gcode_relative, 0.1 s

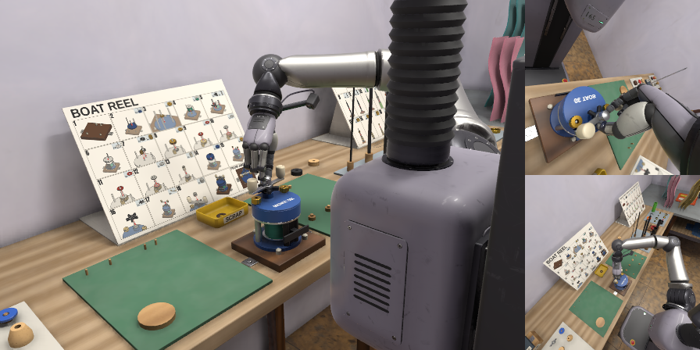R 410 -126 136, 0 0 -100, -45 89 0, 11, tips 12 22 105, 13 57 106, 6 36 62, -8 34 55. Base. Camera -158 409 429, 69 -64 -35, -69 -72 -5

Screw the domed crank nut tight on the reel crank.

G91 G1 X0.0 Y0.0 Z0.0 A0.1 B0.1 C10.8 S11.1
